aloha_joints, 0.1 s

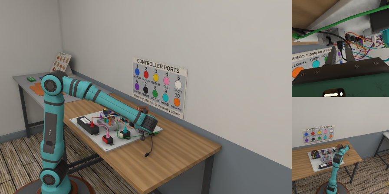R joints 55 2 114 57 94 -123, 511 -312 73, 51 73 -45, -82 57 0, 27. Base. Camera -463 -1189 725, 72 61 -33, 66 -75 3
[0.955, 0.042, 1.994, 0.998, 1.640, -2.142, 0.24, 0.000, 0.000, 0.000]

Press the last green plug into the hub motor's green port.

[1.003, 0.020, 1.951, 0.977, 1.651, -2.084, 0.17, 0.000, 0.000, 0.000]
